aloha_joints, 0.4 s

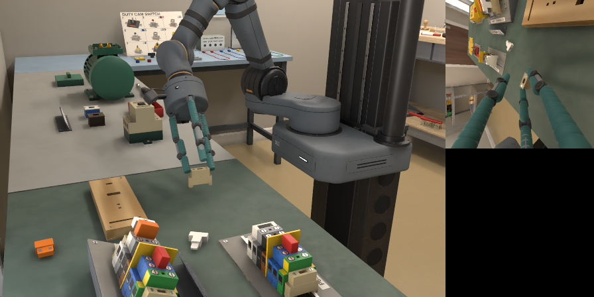R joints 55 -65 16 127 58 58 62, 449 143 80, 7 76 -65, 84 -40 -37, 47. Torso joints 576. Base. Camera 756 975 437, -37 -86 -35, -92 40 1
[0.957, -1.126, 0.287, 2.225, 1.006, 1.020, 1.077, 0.37, 0.576, 0.000, 0.000, 0.000]

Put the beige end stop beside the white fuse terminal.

[0.778, -1.190, 0.247, 2.214, 1.143, 0.889, 1.220, 0.27, 0.576, 0.000, 0.000, 0.000]
